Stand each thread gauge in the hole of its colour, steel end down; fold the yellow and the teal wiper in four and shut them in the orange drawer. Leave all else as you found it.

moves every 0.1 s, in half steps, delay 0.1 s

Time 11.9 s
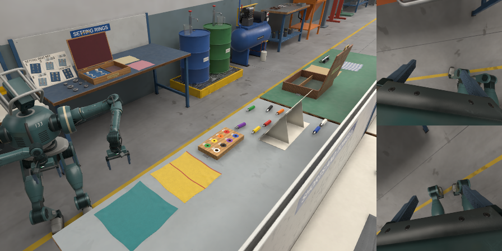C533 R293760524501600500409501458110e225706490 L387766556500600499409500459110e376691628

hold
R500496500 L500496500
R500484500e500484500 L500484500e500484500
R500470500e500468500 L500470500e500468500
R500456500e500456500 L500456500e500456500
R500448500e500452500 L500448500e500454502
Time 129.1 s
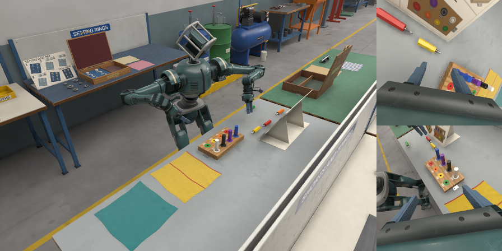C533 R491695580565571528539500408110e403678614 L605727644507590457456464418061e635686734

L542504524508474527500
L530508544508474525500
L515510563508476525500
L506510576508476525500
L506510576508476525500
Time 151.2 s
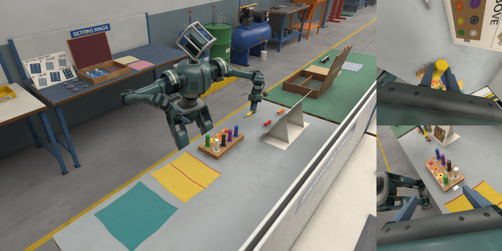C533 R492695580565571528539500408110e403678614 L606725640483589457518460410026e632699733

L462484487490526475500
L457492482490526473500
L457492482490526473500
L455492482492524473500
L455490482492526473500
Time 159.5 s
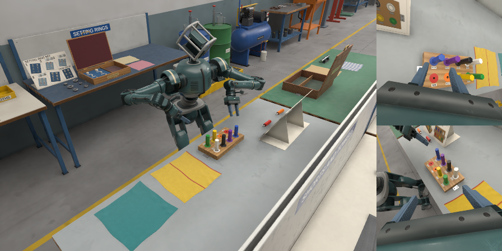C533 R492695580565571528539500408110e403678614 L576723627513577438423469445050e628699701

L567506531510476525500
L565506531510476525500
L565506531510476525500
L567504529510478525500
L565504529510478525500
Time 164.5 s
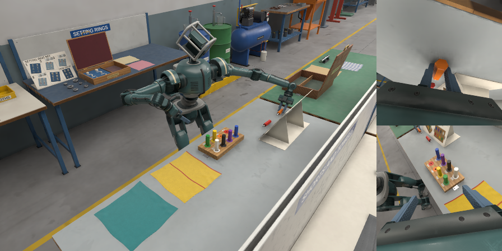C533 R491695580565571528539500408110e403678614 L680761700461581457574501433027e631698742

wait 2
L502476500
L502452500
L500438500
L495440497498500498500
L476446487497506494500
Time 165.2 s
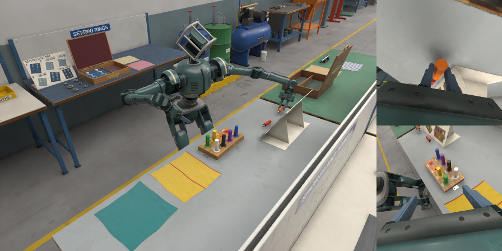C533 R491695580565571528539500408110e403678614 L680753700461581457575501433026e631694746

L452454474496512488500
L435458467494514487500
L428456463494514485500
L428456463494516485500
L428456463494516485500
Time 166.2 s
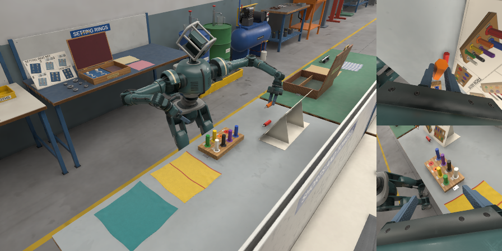C533 R492695580565571528539500408110e403678614 L650733681475588459550476417026e624677766

L433482441490526473500
L433482439492526473500
L433482439492526473500
L433482439490526473500
L433482439490528473500e518530457
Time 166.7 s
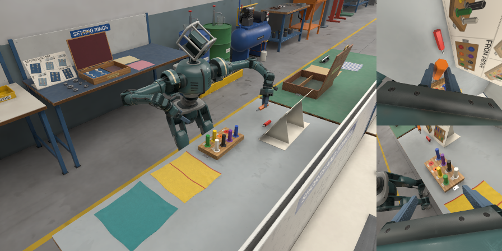C533 R492695580565571528539500408110e403678614 L633729665488590458521461410026e627681762

L433482439492528473500e520530443
L433482439492526473500
L433482439490526473500
L433482441490526473500
L439484452492524473500
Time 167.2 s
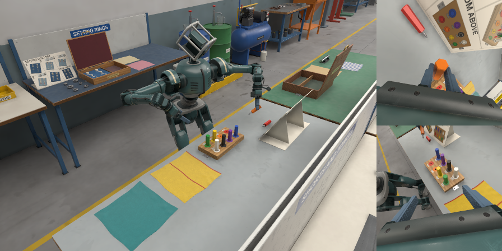C533 R492695580565571528539500408110e403678614 L616724649499588453488453413026e632690747

L443488468492524473500
L447490479492524475500
L447492483492526475500
L447490481492524475500
L447490479492524475500
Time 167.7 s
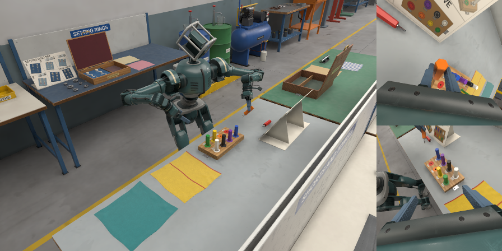C533 R492695580565571528539500408110e403678614 L601721640509584446458454422026e633695731

L447490479492524475500
L447490481492524475500e494504442
L447490481492524475500
L447490479492524475500
L447490479492526475500
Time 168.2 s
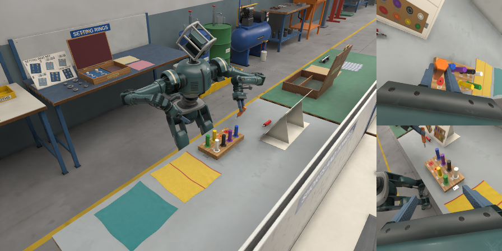C533 R491695580565571528539500408110e403678614 L587719634516577438433463436026e632698716

L447490481492524475500
L447490481492524475500
L445492479492524475500
L444504471492524475500
L442518464493520477500e469504436
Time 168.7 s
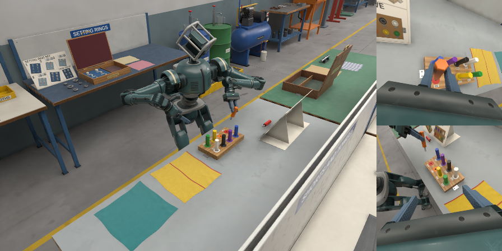C533 R491695580565571528539500408110e403678614 L573717629518569430413477455026e627699700

L440526458493520479500
L442528458493520481500
L442530458495520480500
L442530460495520478500
L455532470496514486500e467508464
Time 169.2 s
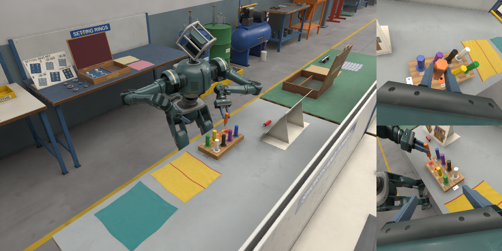C533 R492695580565571528539500408110e403678614 L558723618518561423404494473026e618702684

L475536481497506494500e482512484
L488540489e492516497
L491542491
L493528493
hold
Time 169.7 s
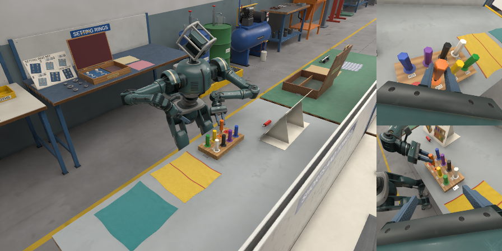C533 R492695580565571528539500408110e403678614 L551733612517558421402500479026e613705679

hold
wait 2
L500502500
L500504500500500498500
L500506500
L498504500
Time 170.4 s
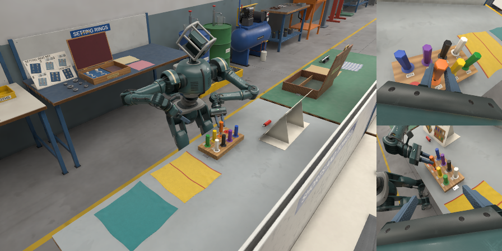C533 R491695580565571528539500408110e403678614 L551735612518558421402500478026e612706679

L498504500
L500504500
L500504500
L500504500
L500506500
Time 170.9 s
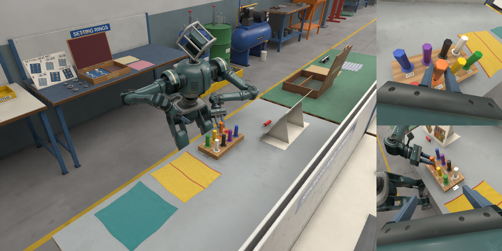C533 R491695580565571528539500408110e403678614 L551736612518558421402501479026e612707679

L500508500
L500508500
L500508500
L500510500
L500514502
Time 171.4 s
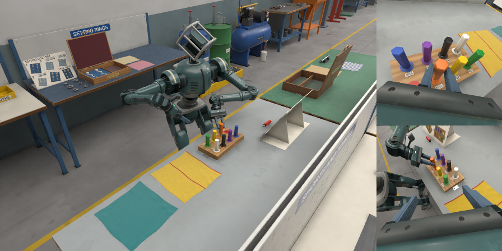C533 R491695580565571528539500408110e403678614 L551738612518558421402501479026e612708680

L500516502
L500514500
L500514500
L500514500
hold
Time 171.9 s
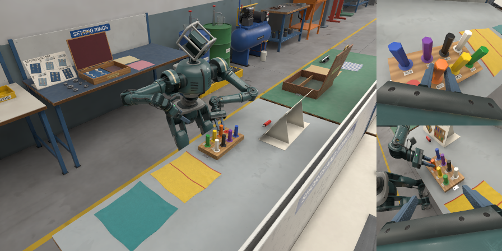C533 R491695580565571528539500408110e403678614 L551742612518558421402501479026e611710681

L500502500
hold
hold
L500500500500500500520
hold
hold
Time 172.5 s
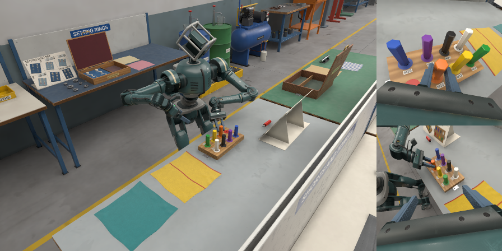C533 R491695580565571528539500408110e403678614 L551743612518558421402501479032e611711681

hold
hold
hold
hold
hold
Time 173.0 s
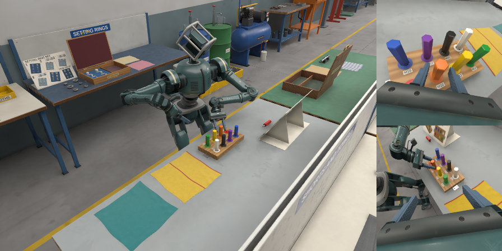C533 R491695580565571528539500408110e403678614 L551743612518558421402501479046e611711681

hold
L498482512
L495462523e505482493
L494450529
L498450529500500500504
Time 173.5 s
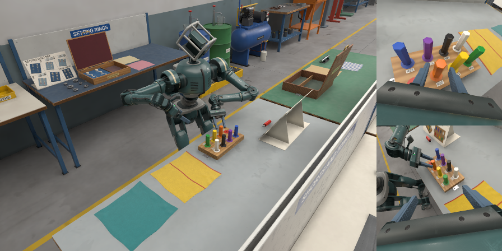C533 R491695580565571528539500408110e403678614 L550738615518558421402501479046e612709681

L520450526501492508500
L543446522502484516500
L556444523505482520500e537476533
L555446521504482518500e537472533
L534466513502488512500
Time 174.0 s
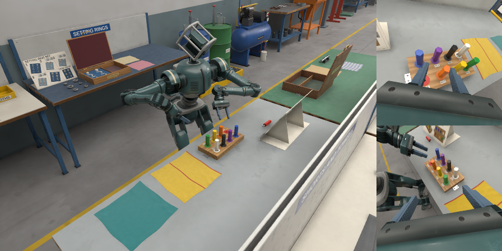C533 R492695580565571528539500408110e403678614 L558724622519562424405491469050e617704685

L513488504
hold
hold
L519502505503490510500
L538504513505480522500
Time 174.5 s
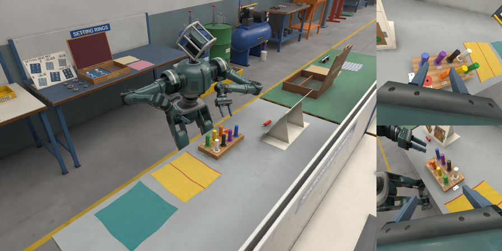C533 R491695580565571528539500408110e403678614 L562721623519563425407487465050e620702688

L549506515506474527500
L547506516506474527500
L547506516506474527500
L549506515506474527500
L547506516506476525500e521496548
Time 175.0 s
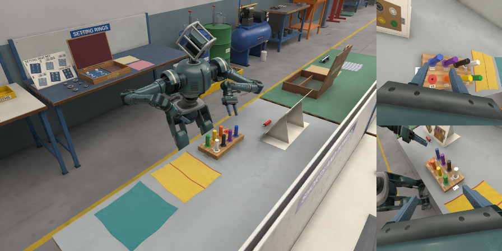C533 R491695580565571528539500408110e403678614 L574722627519571433423468445050e625705699

L546504514506476525500
L546504514508476525500
L547506516508474527500
L547506516506474527500
L547504516506474527500
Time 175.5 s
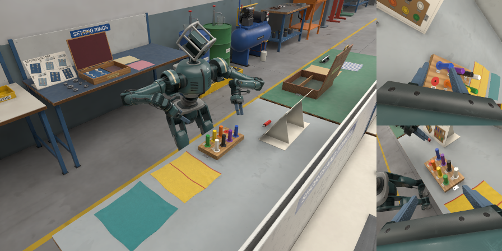C533 R491695580565571528539500408110e403678614 L586723631515579441447456428050e629704711

L546504514506474525500
L544504514506476525500
L544504514506476527500
L545504516506476527500
L545504516506476525500
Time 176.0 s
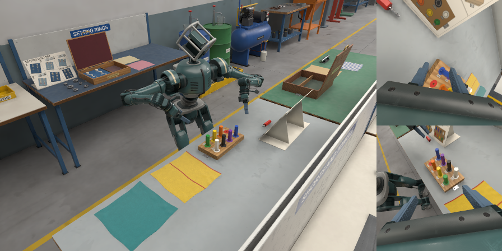C533 R491695580565571528539500408110e403678614 L597724635507584447477450417050e631703723

L545506516506474525500
L543508516506474527500
L539512521508474527500
L540514523508476525500e502482542
L537514521506476525500
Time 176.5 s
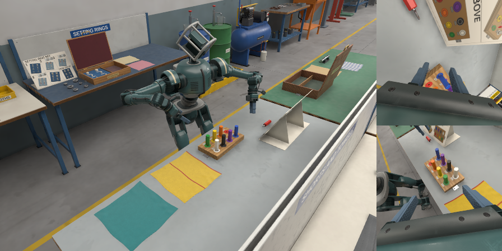C533 R492695580565571528539500408110e403678614 L608727640498588452508453412050e632701734

L537514521506474527500
L538516523506474527500
L540514523506474525500
L539514521506474525500
L537514521506474527500
